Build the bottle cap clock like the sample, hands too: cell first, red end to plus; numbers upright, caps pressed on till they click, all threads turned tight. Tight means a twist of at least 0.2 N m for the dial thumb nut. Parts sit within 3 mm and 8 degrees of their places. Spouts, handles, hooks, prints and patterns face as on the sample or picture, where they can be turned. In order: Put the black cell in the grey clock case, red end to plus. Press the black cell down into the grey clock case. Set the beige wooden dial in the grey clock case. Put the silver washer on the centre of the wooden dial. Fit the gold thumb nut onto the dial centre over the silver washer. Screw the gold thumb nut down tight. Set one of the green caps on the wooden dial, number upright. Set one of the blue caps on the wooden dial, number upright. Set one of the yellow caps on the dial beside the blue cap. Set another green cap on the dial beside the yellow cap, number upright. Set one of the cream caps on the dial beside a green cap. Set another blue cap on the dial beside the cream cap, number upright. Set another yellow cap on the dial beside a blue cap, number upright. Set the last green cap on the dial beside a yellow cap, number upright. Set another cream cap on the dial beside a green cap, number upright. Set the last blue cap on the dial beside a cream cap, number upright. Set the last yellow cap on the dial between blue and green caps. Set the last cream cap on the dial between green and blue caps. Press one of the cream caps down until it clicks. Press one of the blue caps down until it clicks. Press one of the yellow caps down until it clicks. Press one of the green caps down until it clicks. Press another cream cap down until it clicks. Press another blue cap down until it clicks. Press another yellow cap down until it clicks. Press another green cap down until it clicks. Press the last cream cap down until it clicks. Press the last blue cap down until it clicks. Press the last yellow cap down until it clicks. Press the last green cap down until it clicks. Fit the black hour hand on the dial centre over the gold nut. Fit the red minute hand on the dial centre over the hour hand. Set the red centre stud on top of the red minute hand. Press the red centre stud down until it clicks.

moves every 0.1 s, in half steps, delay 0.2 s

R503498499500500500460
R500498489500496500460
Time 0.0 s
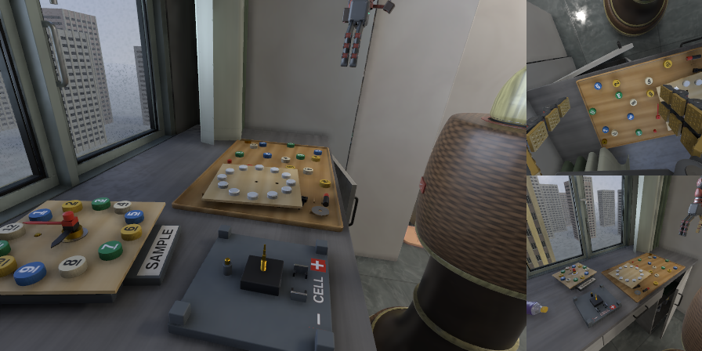C522 R568498482500600500461500408132e627371417

R498502478500490500460
R494508457500480500500
R491514436500470500460
R488516422500464500460
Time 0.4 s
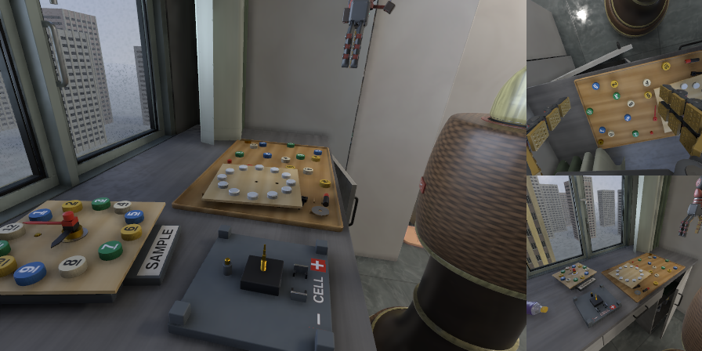C522 R568499479500600500466500406129e627371416

R488518418499462502460
R488518418499460502460
R487518419499460502460
R487518419498460499460
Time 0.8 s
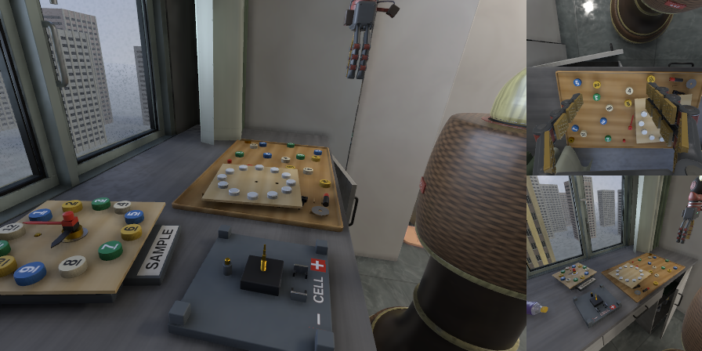C522 R565503464500600501491501400095e629370410

R487520419498460499460
R487520419497460501460
R489518420497462501460
R489516420497462501465
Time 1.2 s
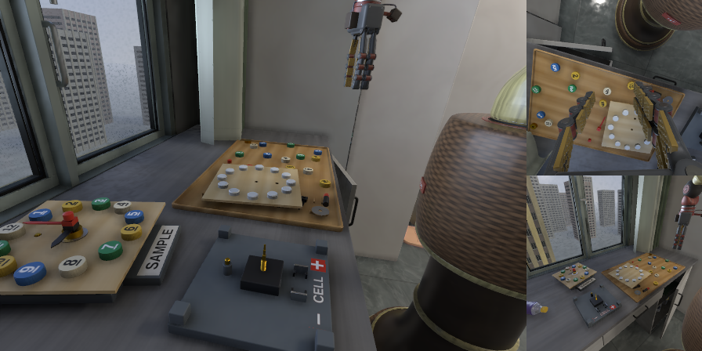C522 R562508447501600501520501402058e629370405

R487518419497460501500
R487520421497460501500
R487520421497460501500
R487518421497460501500
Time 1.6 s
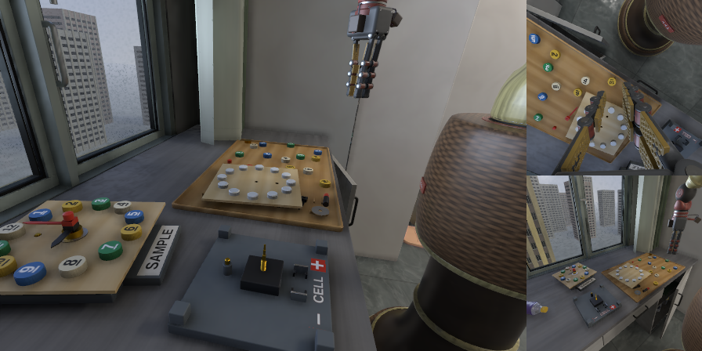C522 R559512430500600501546500411022e629370402

R489518420497460501500
R489518420497462501500
R488520422497462501500
R487520421497460501500
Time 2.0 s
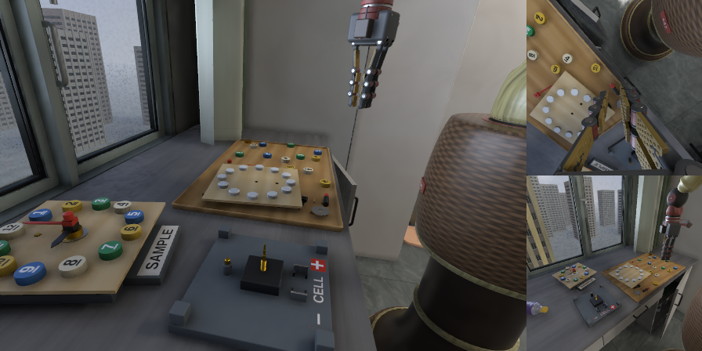C522 R556516414500600501569500428019e627371399

R487520421497460501500
R487520421497460501500
R488524424497460501500
R487532430497464501500
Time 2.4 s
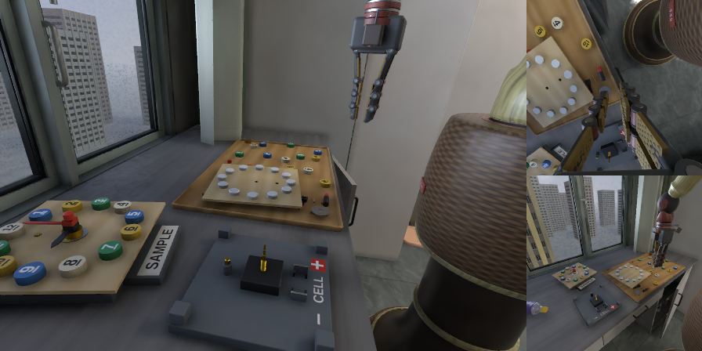C522 R553521397500600501587500450019e622372395

R490540440497470501500
R494540457497480501500
R498532478
R500518494499498502500
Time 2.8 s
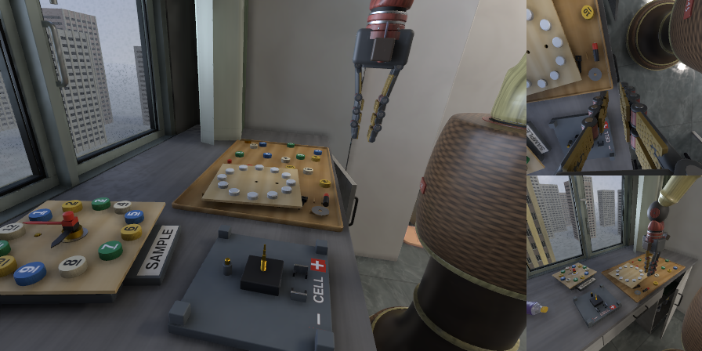C522 R550529383500600501596500472019e615375391

hold
hold
R504498501
hold
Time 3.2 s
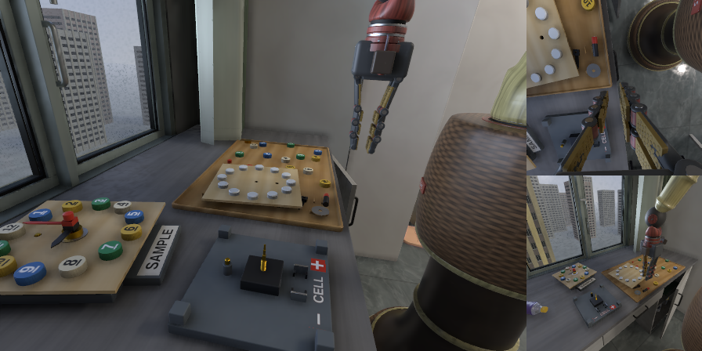C522 R550532381500600500597500474019e611378389

R502498501 B503496500
B512486500
B522473500
R500498511498500499500 B529464500
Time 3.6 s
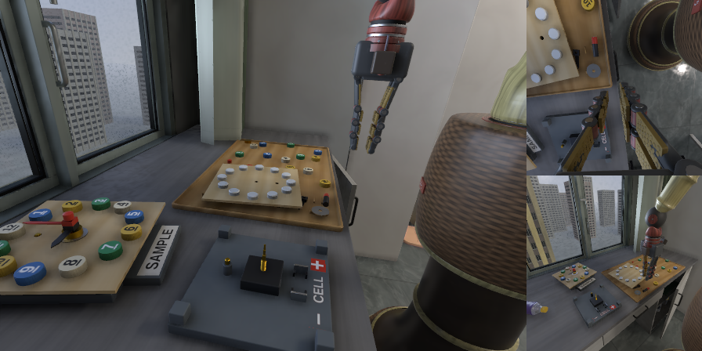C522 R549533382499600501597501474019e610378390

B531462500
B528467500
B519477500
hold
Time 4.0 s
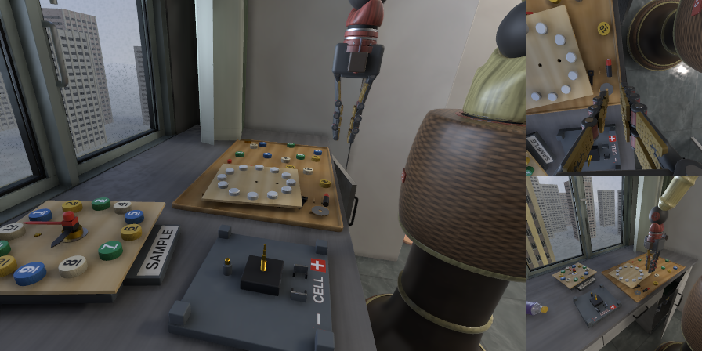C522 R544533401500600499597500474019e606378406

hold
hold
hold
hold
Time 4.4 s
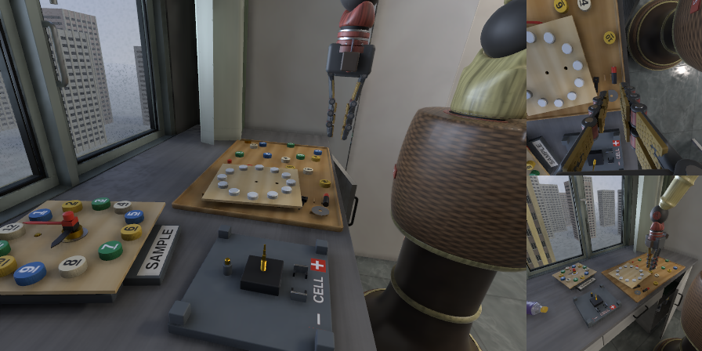C522 R543532404500600500597500474019e604377413

hold
hold
hold
R503508499
